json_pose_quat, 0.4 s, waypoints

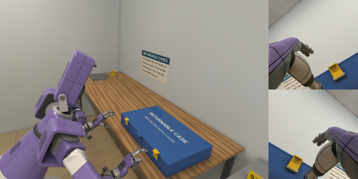R 445 -252 100, 96 0 -29, 29 -1 96, 96, tips 15 -12 123, 24 105 124, 6 106 125, -10 40 66. L 447 174 101, 96 -1 -29, -29 0 -96, 96, tips 15 11 123, 24 -105 125, 6 -106 125, -10 -40 66. Base. Camera 26 -839 789, 47 80 -37, 87 -49 6
{"right": {"position": [0.445, -0.252, 0.100], "rotation": [0.420, 0.570, 0.565, 0.423], "gripper": 0.096, "thumb": [0.015, -0.012, 0.123], "index": [0.024, 0.105, 0.124], "middle": [0.006, 0.106, 0.125], "ring": [-0.010, 0.040, 0.066]}, "left": {"position": [0.447, 0.174, 0.101], "rotation": [0.419, -0.567, 0.570, -0.422], "gripper": 0.096, "thumb": [0.015, 0.011, 0.123], "index": [0.024, -0.105, 0.125], "middle": [0.006, -0.106, 0.125], "ring": [-0.010, -0.040, 0.066]}, "base": [0.000, 0.000, 0.000]}

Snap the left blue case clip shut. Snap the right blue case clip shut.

{"right": {"position": [0.434, -0.255, 0.096], "rotation": [0.430, 0.563, 0.560, 0.430], "index": [0.024, 0.106, 0.124]}, "left": {"position": [0.434, 0.180, 0.096], "rotation": [0.426, -0.562, 0.564, -0.430], "thumb": [0.015, 0.012, 0.124], "index": [0.024, -0.106, 0.125], "middle": [0.006, -0.107, 0.125]}}
